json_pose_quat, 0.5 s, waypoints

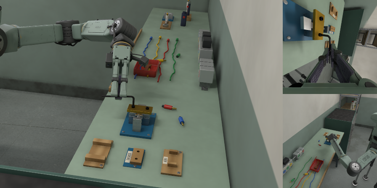R 436 -447 96, -57 -65 -50, -30 -40 86, 4. Base. Camera -143 -1152 543, 62 65 -44, 74 -67 6
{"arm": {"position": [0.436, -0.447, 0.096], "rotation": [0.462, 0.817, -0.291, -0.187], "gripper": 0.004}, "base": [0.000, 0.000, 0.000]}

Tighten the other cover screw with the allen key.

{"arm": {"position": [0.442, -0.444, 0.095], "rotation": [0.452, 0.811, -0.316, -0.196], "gripper": 0.000}, "base": [0.000, 0.000, 0.001]}
